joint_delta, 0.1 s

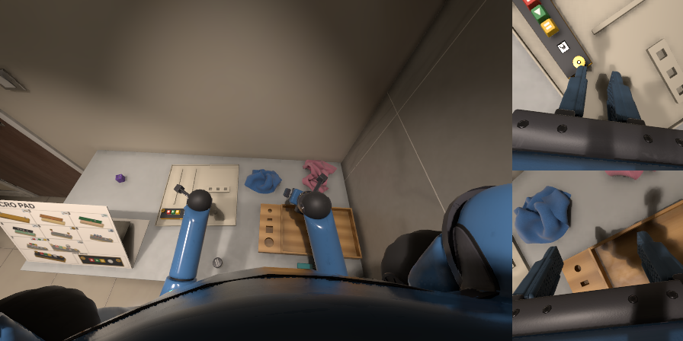R joints -6 -22 140 -8 -88 -145, 384 -214 162, 49 -9 -87, -47 -86 -18, 94. L joints -16 -9 114 -20 -90 -128, 440 192 73, 33 27 -91, 62 -78 -1, 28. Torso joints 708. Base. Camera 99 -10 840, 53 -7 -84, -14 -99 0

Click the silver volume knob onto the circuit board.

L439480499517562429500 B500500500
